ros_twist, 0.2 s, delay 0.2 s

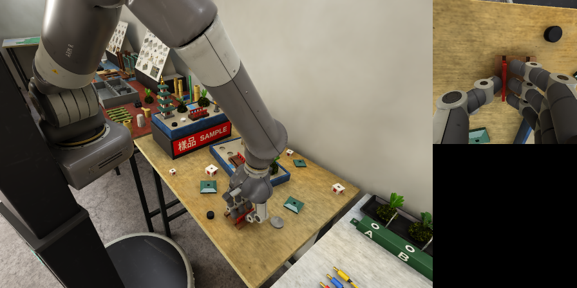R 237 -430 41, 3 8 -100, 35 93 9, 8, tips 0 -17 176, 30 15 178, 0 15 178, -30 14 178. Base. Camera -175 -585 581, 70 44 -56, 54 -84 0

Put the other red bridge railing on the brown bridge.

twist: {linear: {x: 0.000, y: 0.000, z: 0.000}, angular: {x: 0.00, y: 0.00, z: 0.00}}
gripper: {position: 0.000}
thumb: {thumb_x: 0.000, thumb_y: -0.004, thumb_z: 0.001}
index: {index_x: 0.000, index_y: -0.010, index_z: 0.000}
middle: {middle_x: 0.000, middle_y: 0.002, middle_z: 0.001}
ring: {ring_x: 0.000, ring_y: -0.009, ring_z: 0.001}
cmd_vel: {linear: {x: 0.000, y: 0.000}, angular: {z: 0.00}}
